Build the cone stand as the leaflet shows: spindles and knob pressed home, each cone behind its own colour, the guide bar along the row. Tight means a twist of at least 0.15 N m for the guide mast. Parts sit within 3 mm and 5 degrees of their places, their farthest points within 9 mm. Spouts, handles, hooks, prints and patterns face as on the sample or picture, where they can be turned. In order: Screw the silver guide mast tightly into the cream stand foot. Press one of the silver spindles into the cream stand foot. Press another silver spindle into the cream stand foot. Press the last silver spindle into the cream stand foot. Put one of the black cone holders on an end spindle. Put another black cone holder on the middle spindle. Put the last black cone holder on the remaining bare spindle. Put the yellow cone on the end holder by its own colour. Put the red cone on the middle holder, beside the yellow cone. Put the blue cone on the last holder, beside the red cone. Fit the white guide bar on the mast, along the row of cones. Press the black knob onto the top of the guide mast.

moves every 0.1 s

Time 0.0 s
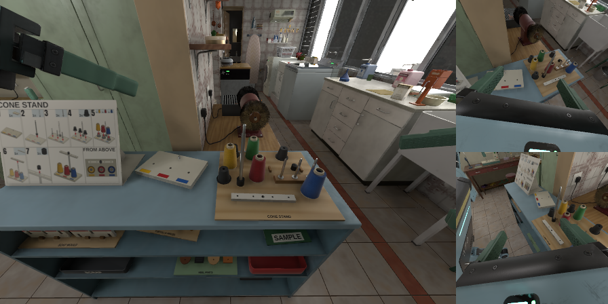C536 R557534284418540540539487591110e631576230 L455515315546553571582506442110e363507243 E509536

hold
R500498500 L500498500
R500493500e502490496 L500492499e501489494
R500486499e503481493 L500485498e502479490
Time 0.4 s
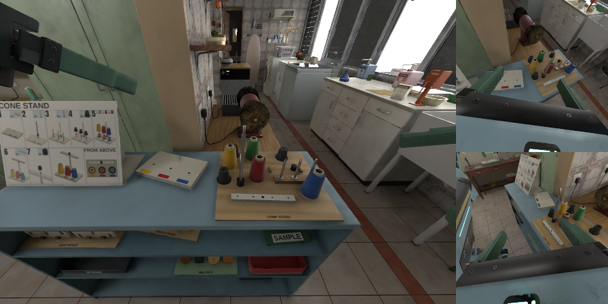C536 R557534284418540540539487591110e632575230 L455514315546553571582505442110e363506242 E509536

R500479498501500500500e503476493 L500479498501500500500e502474489
R500475499e502473496 L500475499e503472490
R500474500e501472498 L500474500e504470490
R500475500e501474498 L500475500e503471491
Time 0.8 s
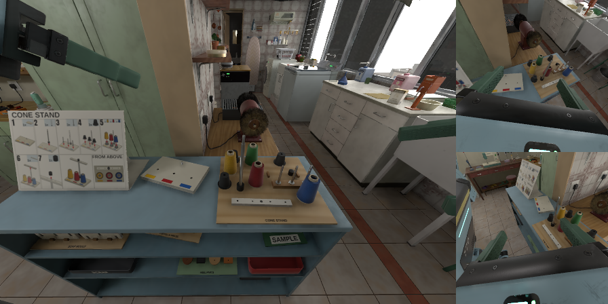C536 R558532287418540541538486591110e633574231 L455513318546553571582506442110e365505241 E509536

R500479499e500477496 L500479499e502474492
R500480499501500500500e500478495 L500480499501500500500e502475492
R500481500e499479495 L499481499e501476493
R500478500e499476496 L499478499e502473492
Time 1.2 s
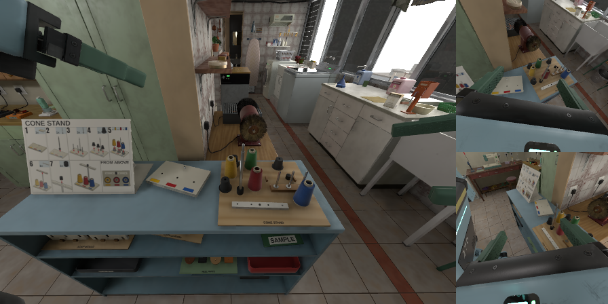C536 R559533291418540541538486591110e634574233 L456513321547552572581506442110e367503241 E509536

R499478499e499475495 L500478500e503471491
R500481499e499478493 L500481500e503472492
R500481500e498478493 L500481499e503472491
R500480500e498477493 L500480499e504470491
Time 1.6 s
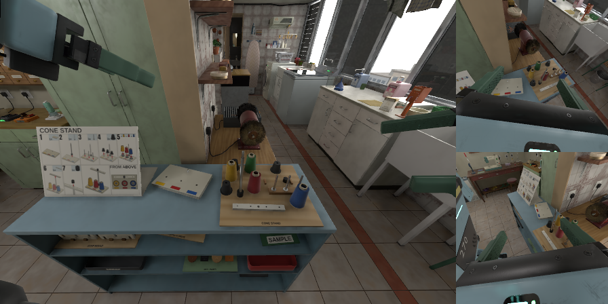C536 R559534295418540541538486591110e634573236 L456514326547552572581506442110e369500242 E509536

R500481500e497477492 L500481500e505469491
R500483501e497478491 L501483501e506468491
R500487502e496480490 L501488503499500500500e507467491
R500494503499500500500e496485489 L500495504e508472493
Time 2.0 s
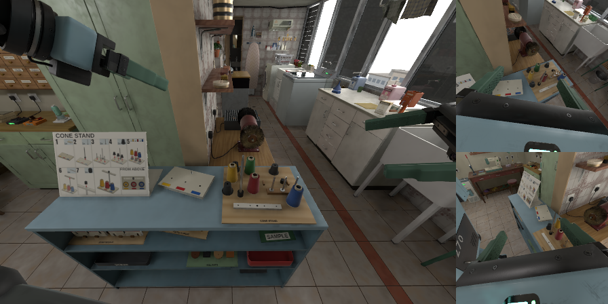C536 R561538305418540541538486591110e634575242 L458519336547552571581506442110e373498248 E509536

R501501503498500500500 L500502504499500500500e506484497
R501504502 L500504503
L500501501499500500500
hold
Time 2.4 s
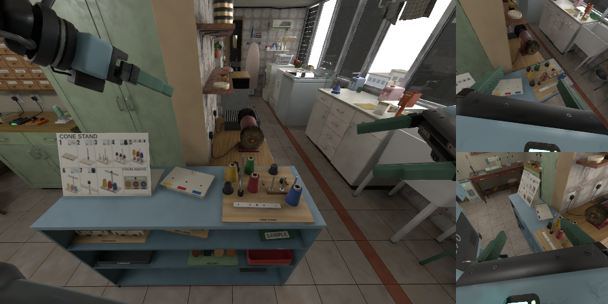C536 R561541308418541540538488592110e634576241 L459522339546554570581505442110e375495249 E509536

hold
hold
B500502500
B501504501
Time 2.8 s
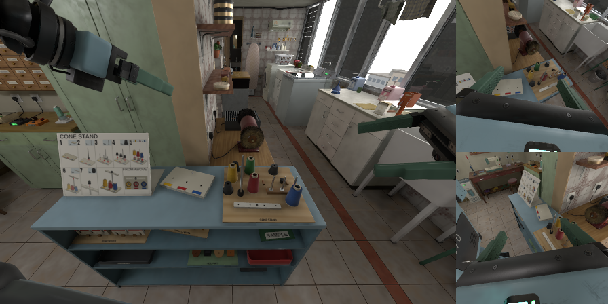C536 R561541308418540540538487591110e634575241 L459521339546554570581505442110e375495249 E509536

B503508502
B504511503
B505514503
B506517504
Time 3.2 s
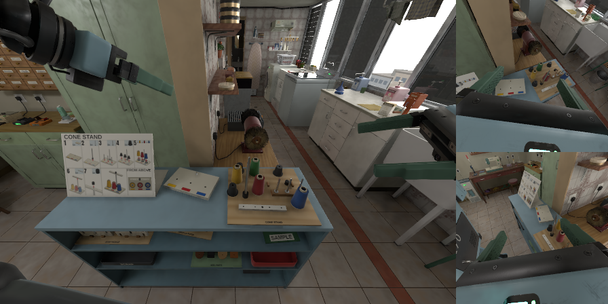C536 R561541308418540540538487591110e635575241 L459521339546554570581505442110e376495249 E509536

R499499500 B506520504
B507523505
B508526505
B509528506
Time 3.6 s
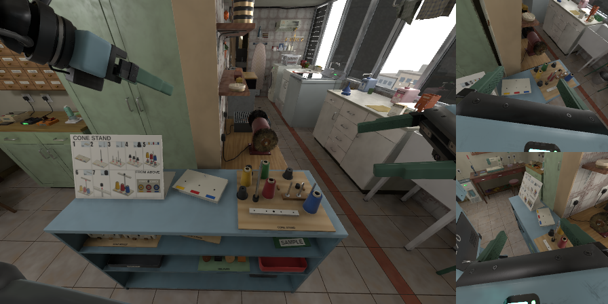C536 R561541308418540540538487591110e635575241 L459521339546554571581505442110e376495248 E509536

B509530507
B510531507
B511533507
B511535508
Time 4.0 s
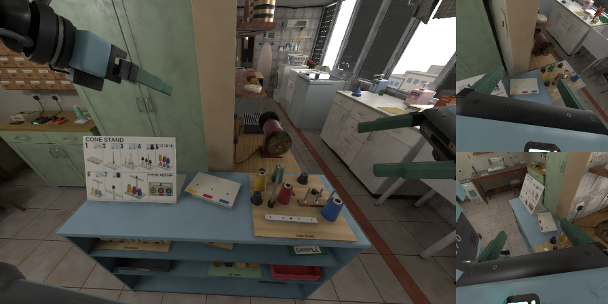C536 R561541308418540540538487591110e636575240 L459521339546554571581505442110e377495248 E509536

B511537508
B512537508
B512538508
B512539509
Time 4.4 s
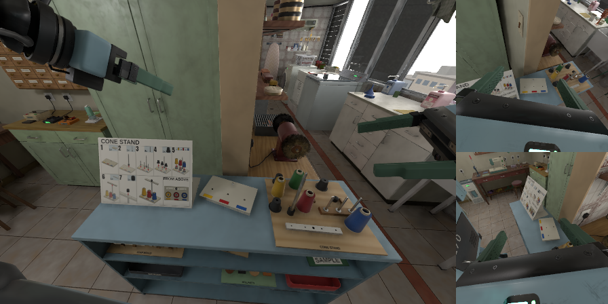C536 R561540308418540540538487591110e634575242 L459521339546554571581505442110e375495249 E509536

B512539509
B513538509
B512538508
B512538508
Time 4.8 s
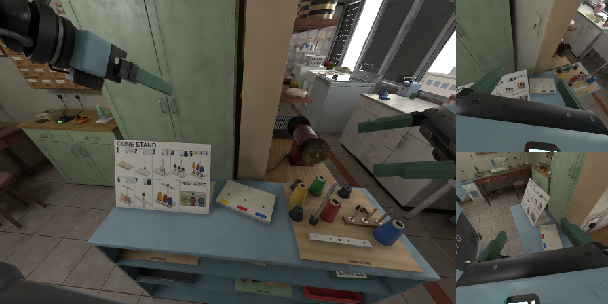C536 R561541308418540540538487591110e636575240 L459521338546554570581505442110e377495248 E509536

B512537508
B511536508
B511535508
B511533507
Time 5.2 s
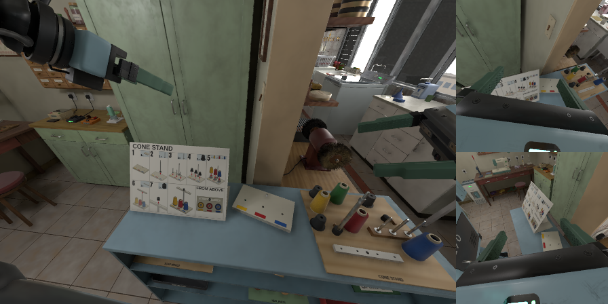C536 R561540308418540540538487591110e636575240 L459521339546554571581505442110e377495248 E509536

B510530507
B509528506
B508527506
B507524505
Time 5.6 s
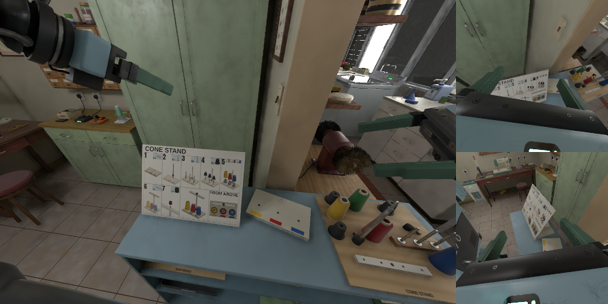C536 R561540308418540540538487591110e635575241 L459521338546554571581505442110e376495248 E509536

B507521505
B506519504
B505516504
B504513503
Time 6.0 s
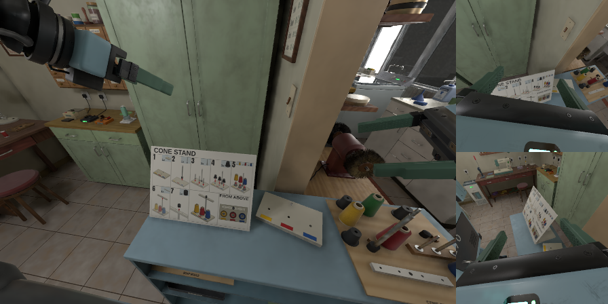C536 R561540308418541540538487591110e635575241 L459521338547554570581505442110e376495248 E509536

B503510502
B502506501
B501503501
hold
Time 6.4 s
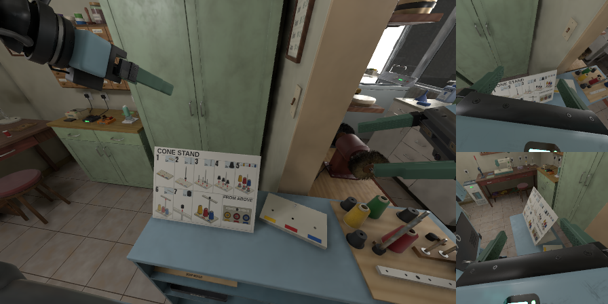C536 R561540308418541540538487591110e634575241 L459521338547554570581505442110e375495249 E509536

hold
hold
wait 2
E490500
E465498
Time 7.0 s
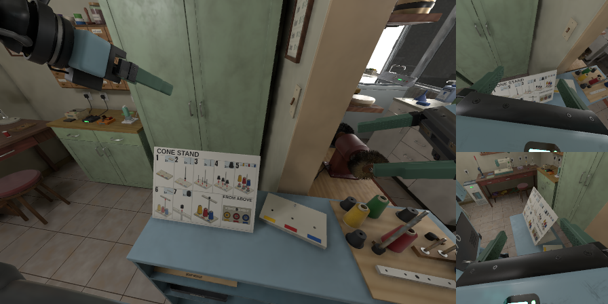C536 R561540308418540539538487592110e634575243 L458521338546554571582505443110e375495248 E509536

E435497
E413496
E411496
E432497
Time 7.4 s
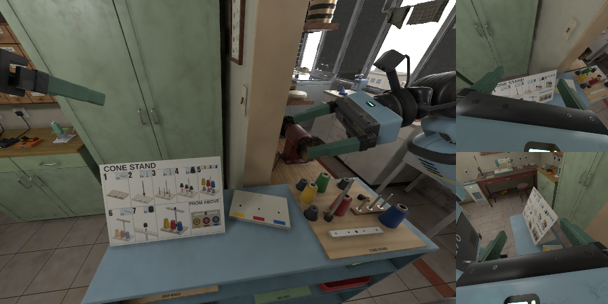C535 R537541322410540516512487598110e625575278 L430521324526554580594505467110e374496215 E493535

hold
hold
hold
hold
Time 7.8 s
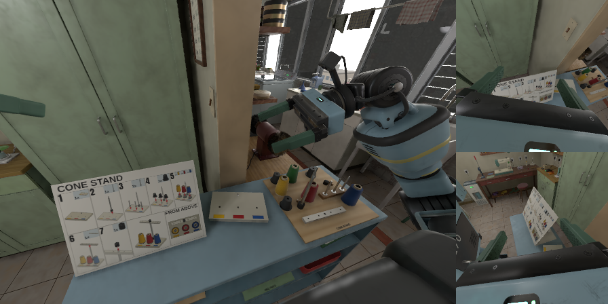C535 R520541328409540500494487599110e614576300 L414522310510554584599505484110e379496192 E483534

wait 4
R499499499
R498497497499499501500
R497495495498498502500e501497500
R496493494498497503500e503495500
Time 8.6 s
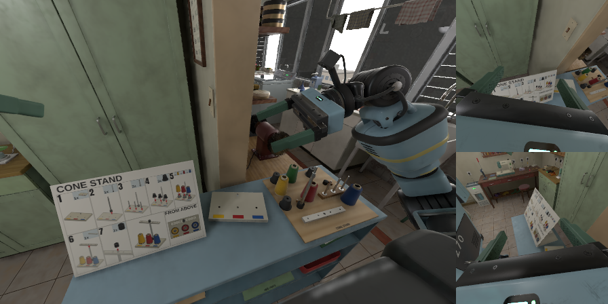C535 R519540326408539498493489599110e614575301 L414522310510554584599505484110e379496192 E483534

R495490492497496504500e502494500
R494489490496496505500e502495500
R493486488495496506500e503493500
R493486487494495506500e502493501
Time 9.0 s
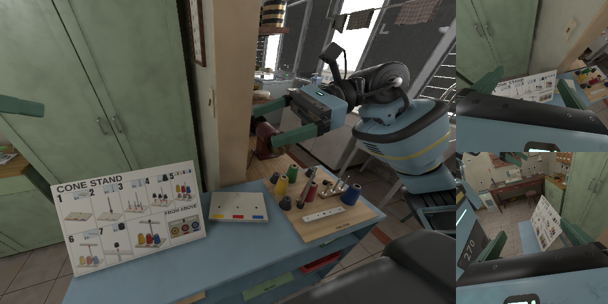C535 R516535322406532490487494599110e615572301 L414522310510554584599505484110e379496192 E483534

R493481487493494507500e503491501
R494479487491495508500e503490500
R494478487490495509500e504490499
R494475487489495510500e504489499
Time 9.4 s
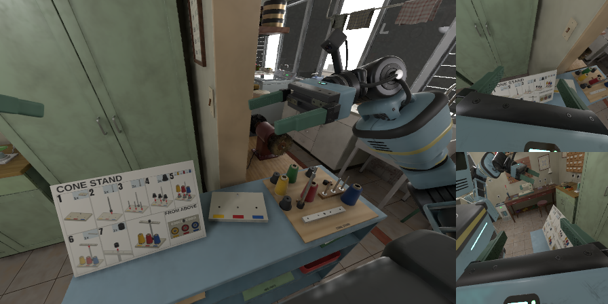C535 R513526316404518479480504598110e616568301 L414521310510554584599505484110e379496192 E483534

R495473490487496510500e505488499
R497472492486497510500e505488498
R498470495485498510500e505488497
R499469499483499511500e505486496
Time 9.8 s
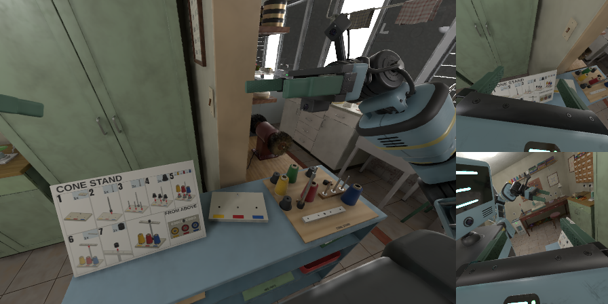C535 R511513313404498473474520594110e618562300 L414521310510553584599505484110e379496192 E483534

R500469505481500511500e506487496
R501470510479502510500e506487496
R503470515478503510500e507487494
R505472521477505510500e507486493
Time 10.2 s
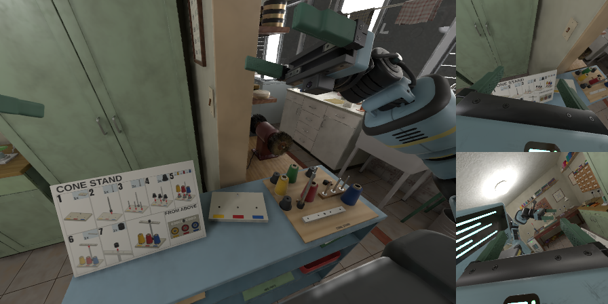C535 R512500317405475480470544585110e621556298 L414522310510554584599505484110e379496192 E483534

R507475527475507510500e508487492
R509480534473508509500e508489492
R511484538473509509500e508489491
R514490543472511508500e508490490
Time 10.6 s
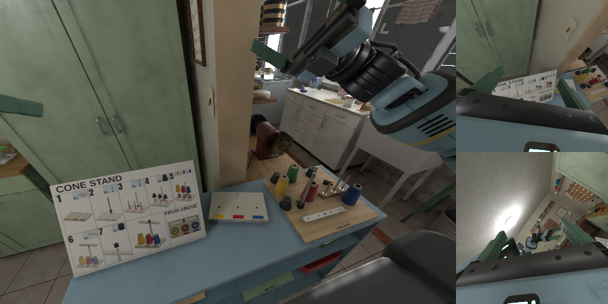C535 R516491329409459501471567569110e624550294 L414521309510554584599505484110e379496192 E483534

R517498548470512507500e509492489
R521505551470514506500e508492489
R524515556472518503500
R527526559474521499500e505494492
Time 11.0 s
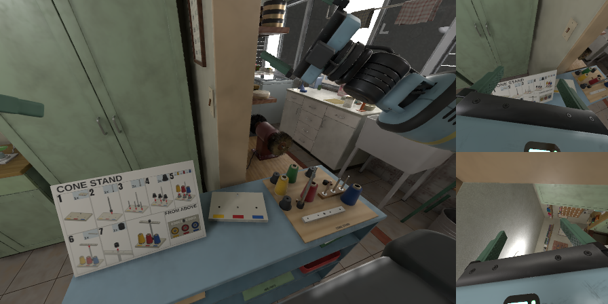C535 R524492351417458538474588540110e627547290 L414521310510553584599505484110e379496192 E483534

R529537560477524494500e503495495
R528545556481524486500e501498499
R529550549485523480500e499497501
R528555540486519475500e498497502
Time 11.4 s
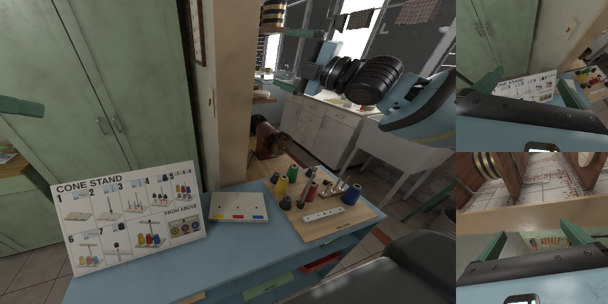C535 R539513378437491577501599512110e628546289 L414522310510554584599505484110e379496192 E483534

R528555530486515472500
R526558521485510471500
R525555512485506470500
R524552505485502470500
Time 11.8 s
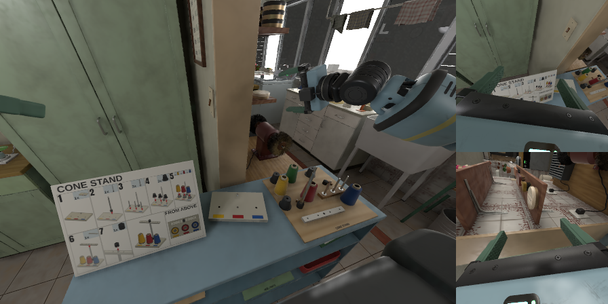C535 R550535387453528584538592490110e627545291 L414522310510554584599505484110e379496192 E483534

R523548499485498471500
R522545493485494473500
R520541488485492475500
R519537485485490476500
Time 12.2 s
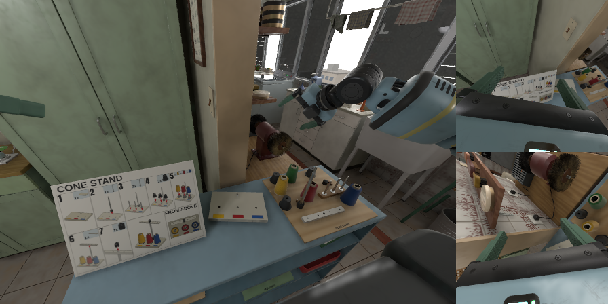C535 R561558384470567568576560474110e626544292 L414522310510554584599505484110e379496192 E483534

R518532482484488478500
R517528480484486481500
R517523479485485483500e498495502
R516520479486485485500
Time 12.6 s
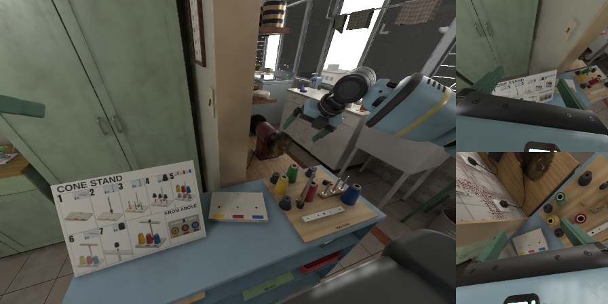C535 R569570375482588544594529481110e625543293 L414522310510554584599505484110e379496192 E483534

R515515480487485486500
R513512481487486488500
R512510482488486490500
R512508483489487492500
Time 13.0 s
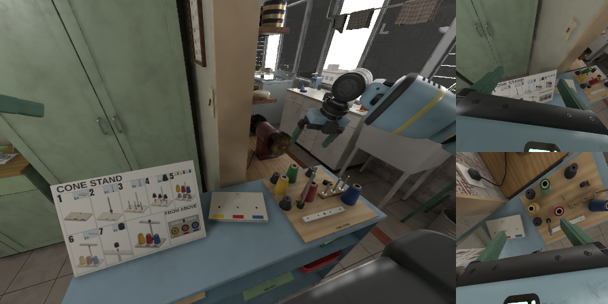C535 R574576366491597522600509500110e624543294 L414522310510553584599505484110e379496192 E483534

R511506485491488493500
R510504487492489494500
R508503488492491495500
R507502490493492496500
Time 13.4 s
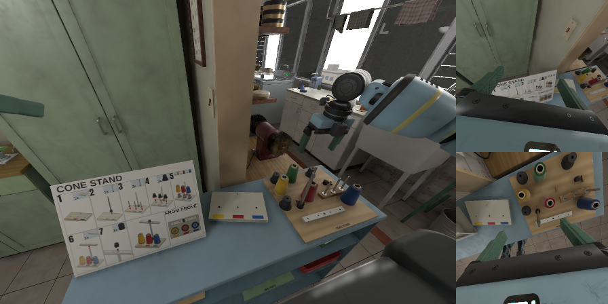C535 R578578361496599509599502514110e623543295 L414522310510554584599505484110e379496192 E483534

R506502492495493497500
R504501494496495498500
R503500495497496499500
R502500498498497499500
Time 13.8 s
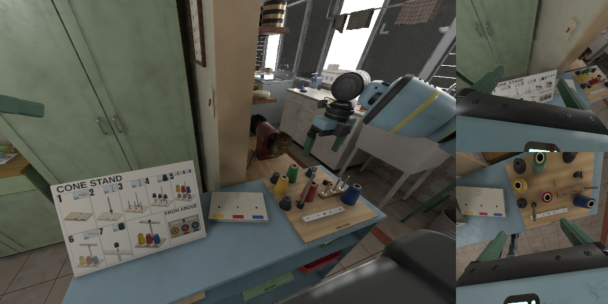C535 R581578357500600501597500524110e623543295 L414522310510554584599505484110e379496192 E483534

hold
hold
R501513499500501500492
R502525498499501499500
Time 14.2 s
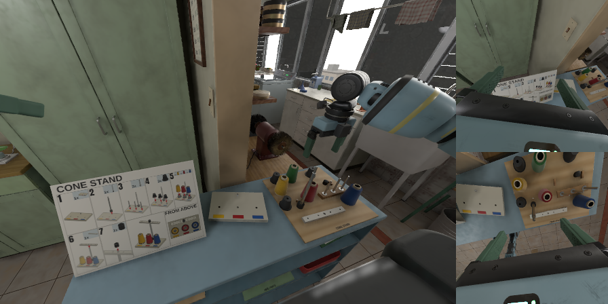C535 R581580357500600500597500525109e623543295 L414522310510553584599505484110e379496192 E483534

R503532498
R502533498499500500492e504506496
R501533499
R500531500500500500492
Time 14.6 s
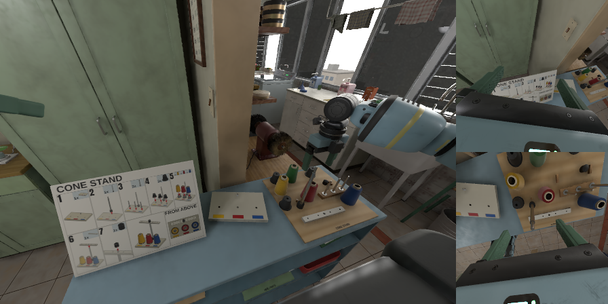C535 R582594356501600498597499525094e625547294 L414522310510553584599505484110e379496192 E483534

R500532500
R500531500500500500492
R500528500
R500523500501500500492
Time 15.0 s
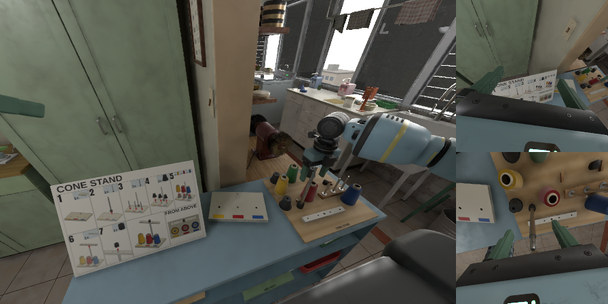C535 R582607356501600498597499525078e625550294 L414522310510554584599505484110e379496192 E483534

R500513500
R500504500500500500492
hold
R500500500500500500492
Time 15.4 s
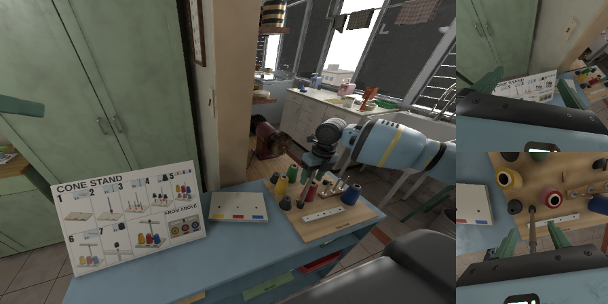C535 R582611356501600499597499525062e625551294 L414522310510553584599505484110e379496192 E483534

hold
R500500500500500500492
hold
R500499500500500500492
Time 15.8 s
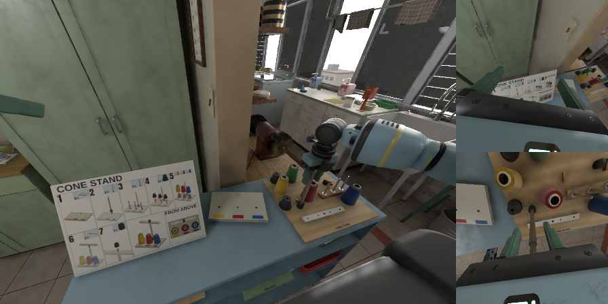C535 R582611356502600499597499525046e625551294 L414522310510554584599505484110e379496192 E483534

hold
R500500500500500500492
hold
R500500500500500500492
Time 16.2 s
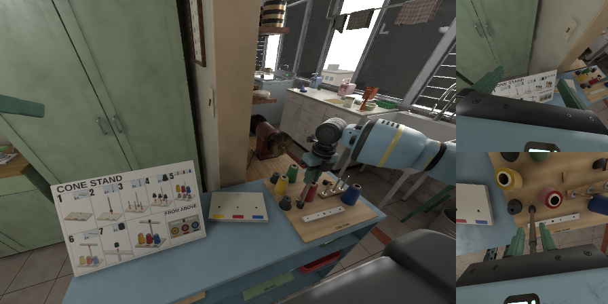C535 R582611356502600499597499525030e625551294 L414522310510554584599505484110e379496192 E483534

hold
R500500500500500500492
hold
R500500500500500500494
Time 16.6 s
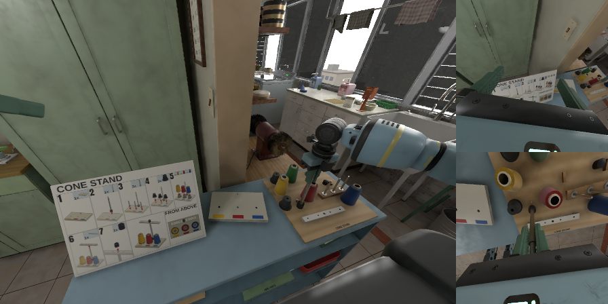C535 R582611356502600499597499525014e625551294 L414522310510554584599505484110e379496192 E483534

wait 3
R500500500500500500495
hold
hold
R499486500
R498472500
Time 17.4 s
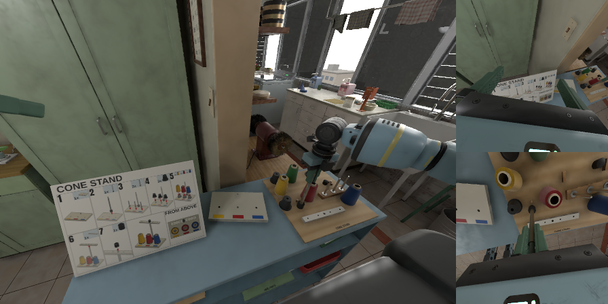C535 R582611356502600499597499525011e625551294 L414522310510554584599505484110e379496192 E483534

R494468501500499500500
R488471501500497500500e493489508
R478475502500495500500e489488512
R468480504500493500500
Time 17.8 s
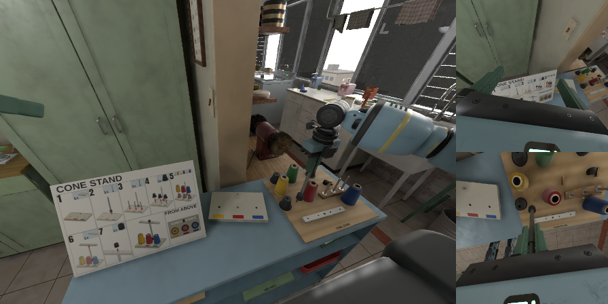C535 R576596356501600499596499529011e622546296 L414522309510554584599505484110e379496192 E483534

R458485505500491500500
R452489506501490500500
R450493506501490501500
R450497506500490501500e468493523
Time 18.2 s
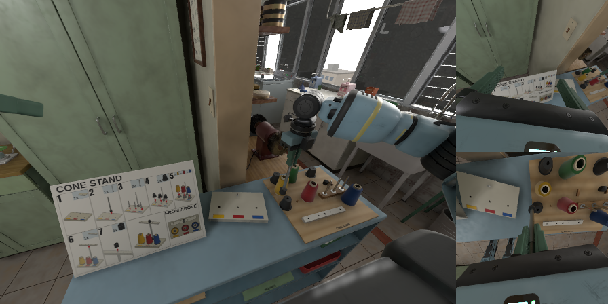C535 R559591359502600500591499541011e611543307 L414521309510554584599505484110e379496192 E483534

R449499507500490501500e465493522
R449500508501490500500e463496521
R449504508501490500500e461499520
R450505509501490501500e459500518
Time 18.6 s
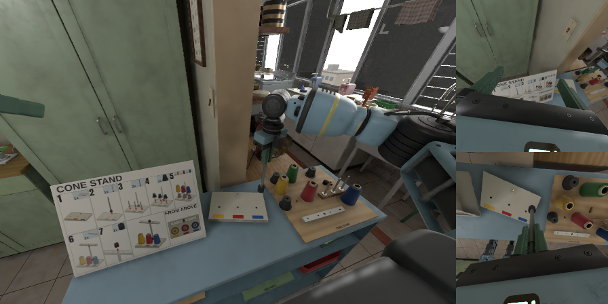C535 R534592363501600500583499556011e594542317 L414522310510554584599505484110e379496192 E483534

R453506510500490501500e459501515
R457510511500491500500
R467515511500493499500
R478516510500495499500
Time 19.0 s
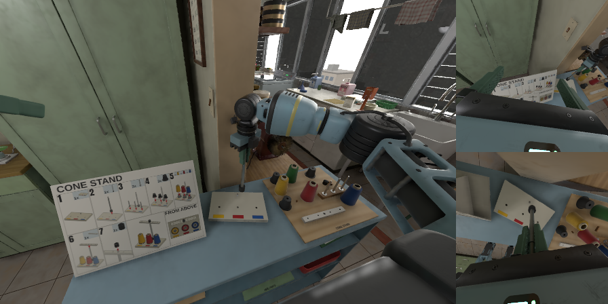C535 R516596369501600500575499566011e577543323 L414522310510554584599505484110e379496192 E483534

R489519506
R502499500497500498500
hold
hold
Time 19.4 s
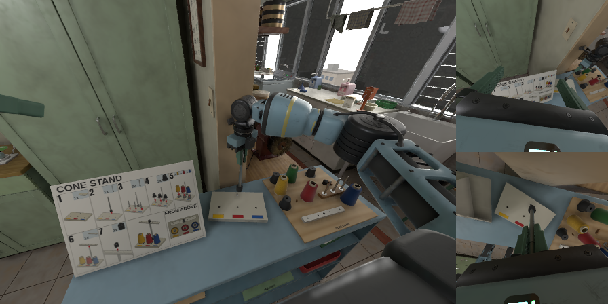C535 R514597369501600500575499567011e575544323 L414521310510553584599505484110e378496192 E483534

hold
hold
R503500491500502500500
R504501484500504500500
